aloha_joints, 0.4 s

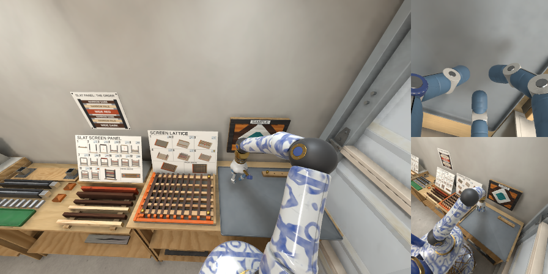R joints 30 41 39 100 -31 51 -62, 535 -6 74, -1 1 -100, 8 100 1, 25, tips 0 -20 146, 18 10 146, -18 10 146. Torso joints 508. Base. Camera 27 154 747, 80 3 -60, 4 -100 0
[0.516, 0.709, 0.684, 1.746, -0.547, 0.893, -1.083, 0.17, 0.000, -0.020, 0.146, 0.018, 0.010, 0.146, -0.018, 0.010, 0.146, 0.508, 0.000, 0.000, 0.000]

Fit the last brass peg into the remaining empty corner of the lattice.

[0.638, 0.843, 0.641, 1.471, -0.550, 1.012, -1.328, 0.18, 0.000, -0.020, 0.146, 0.018, 0.010, 0.146, -0.018, 0.010, 0.146, 0.508, 0.000, 0.000, 0.000]
